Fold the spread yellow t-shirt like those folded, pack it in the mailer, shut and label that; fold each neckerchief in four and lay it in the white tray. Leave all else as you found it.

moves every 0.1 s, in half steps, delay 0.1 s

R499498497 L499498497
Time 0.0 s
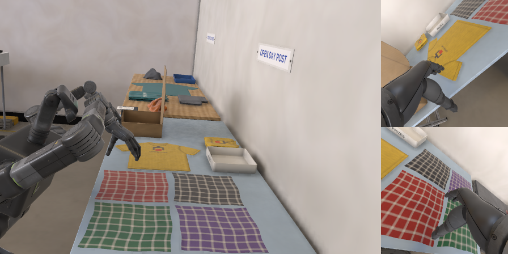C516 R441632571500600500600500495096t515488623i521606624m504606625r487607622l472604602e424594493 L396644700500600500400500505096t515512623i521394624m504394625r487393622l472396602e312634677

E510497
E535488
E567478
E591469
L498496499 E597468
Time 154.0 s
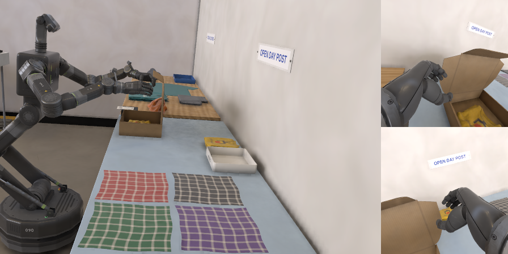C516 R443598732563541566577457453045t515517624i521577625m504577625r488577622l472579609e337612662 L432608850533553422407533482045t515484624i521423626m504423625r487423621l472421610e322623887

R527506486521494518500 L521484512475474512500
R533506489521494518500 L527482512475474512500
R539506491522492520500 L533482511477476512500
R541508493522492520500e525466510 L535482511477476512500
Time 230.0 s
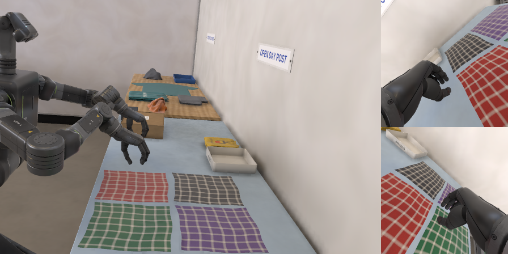C516 R456630553517598503597483517027t515526625i521568626m504568625r487569622l472571609e405597471 L448630622517599501402517496017t515469624i521438625m504437625r488438621l473435609e378607688

hold
hold
hold
hold
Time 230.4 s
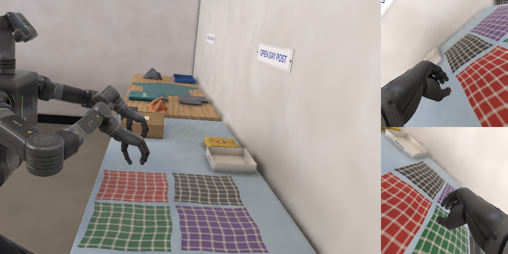C516 R456630553517598503597482518027t515526625i521568626m504568625r487569622l472571609e405597470 L448630622517599501402517496017t515469624i521438625m504437625r488438621l473435609e378607687

hold
Rt500499500i500502500
Rt500492501i499510502m500494496r500496498l500499500
Rt500479502i497523502m501479479r501482487l503488496
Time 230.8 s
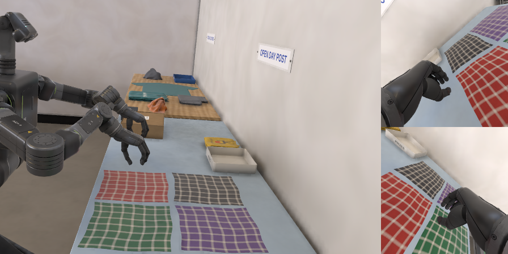C516 R456630552517598503597482518028t515525625i521569626m504568625r487569622l472571609e405597470 L448630622517599501402517496017t515469624i521438625m504437625r488438621l473435609e378607687

Rt500469499i495528499m502478463r502471466l506473482
Rt500472497i495525496m501487462r503477457l506471464
Rm501496476r501492463l504483460
hold
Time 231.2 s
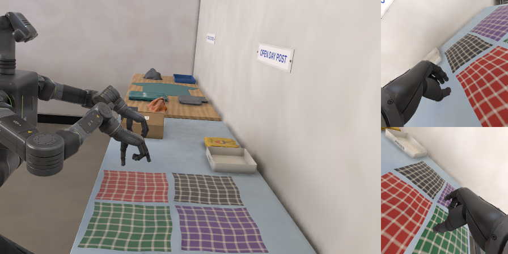C516 R456630553517598503597482518061t515495625i516599626m506545588r490540587l478543589e405597470 L448630622517599501402517496017t515469624i521438625m504437625r488438621l473435609e378607687

Rm500499494r500501492
hold
Rt500499500m500500497r500500498l500500498
Lt500501500i500498501
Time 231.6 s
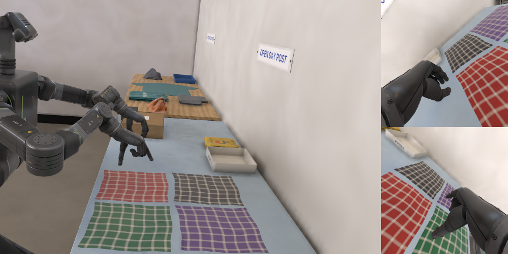C516 R456630553517598503597482518071t515488623i515605624m506543576r490540567l479538563e405597470 L448630622517599501402517496017t515469624i521438625m504437625r488438621l473435609e378607687

Rl500500498 Lt500509502i499489503m500507494r500503498l500501500
Lt500523503i497474503m501518479r501516486l503511495
Lt500534500i496465499m502519462r502524465l506524480
Rl500501499 Lt500533496i495471495m502510461r502517455l506525461
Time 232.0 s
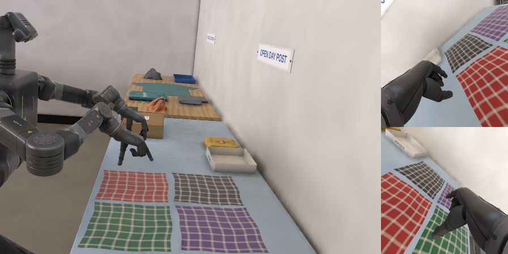C516 R456630553517598503597482518072t515487623i515605624m506543574r490540566l479538561e405597470 L448630622517599501402517496036t515485627i519417629m505452609r489450611l475443606e378607687

Lt500521496m501501474r501504463l501512460
Lr500498482l500500476
Lm500499496l500497491
Lr500500498l500499497
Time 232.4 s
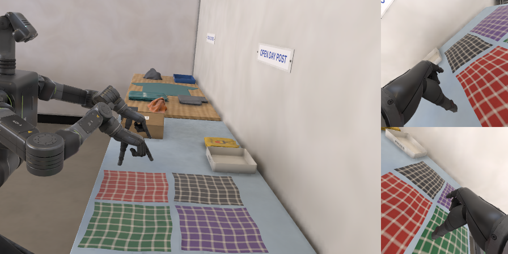C516 R456630553517598503597482518072t515488623i515605624m506543574r490540566l478539560e405597470 L448630622517599501402517496069t515512623i515399625m506457575r490460567l478461563e378607687

hold
R500498502500496500500t500507501i500496501 L496498500500504500500t500495501i499503500l501501498
R506498505498490498500t500512502i500490502 L490498495500510500500t500490501i500509500
R513498509494484497500t500514501i500486501 L485500492502518502500t500487501i500509500
R519500514492476497500i500487500 L481500488502526502500t500487500
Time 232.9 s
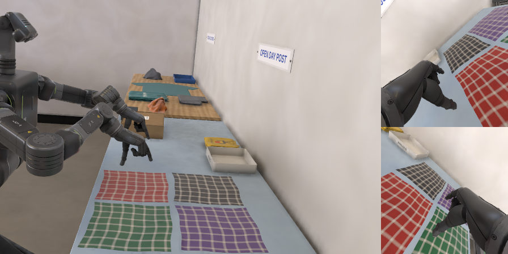C516 R457630553518598503596482522060t515496624i515598625m506543574r490540566l478539560e405597470 L448630621517599500401517500058t515504624i515407627m506456574r490460566l479461560e377607688

R522504518490470497500i500489500 L477502486502532502500t500488500i500507499
R524506519490468497500i500488500 L476506481502534504500t500487500i500510500
R522508520490468497500t500502498i500488500 L476508480502534504500t500487500i500511500
R522508522492468495500t500508500i500489500 L476510480502534504500t500489500i500511500
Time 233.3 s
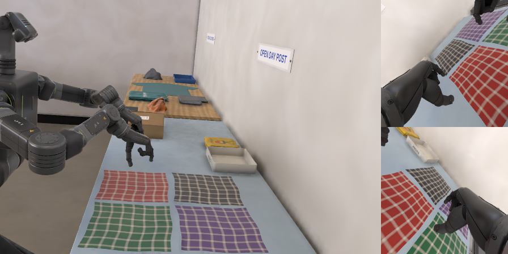C516 R462631557519598500589483542043t515504625i515581626m506543574r490540566l478539560e406597471 L443631618514599499403514522036t515488624i515418626m506456574r490460566l479461560e374607690

R522512524492468495500t500512500i500495500 L476512478500534502500t500499500i500502500
R520514524490468497500t500511500i500496500 L476514478502532502500t501489498i501513498m500500498r500499499l500499499
R520516526490468497500t500510500 L476516478502532504500t500499500i500504500m500500501r500499500l500499500
R520516526490468495500t500501500i500495499 L476516476502534504500t500498500m500500501
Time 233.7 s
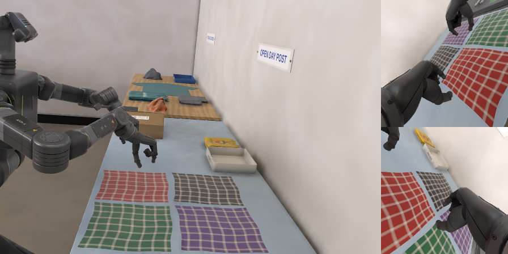C516 R467634562521598498577484562027t515516624i515573626m506543574r490540566l478539560e408597474 L439634613512599497411512543020t515478624i516430625m506456573r490460565l479461559e372607692

R519518528492468495500t501511498i502485497m500500498r500501498l501500498e514494521 L479518474502534504500t501491499i501509498m500500499r500500499l500500499
R519520528492470497500t500503500i500501500m500501500r500501500l501500500 L479520474502534502500t500499500i500499500m499500500r500500501l500501500
R519520528492470497500t500508499i500497500m500500499l500500499 L477522472502534502500m500500501
R517522528490468497500t499498500i498508501m500500501r500500501l500500501 L477522472502534504500t499505501i499494501m500500501r500500501
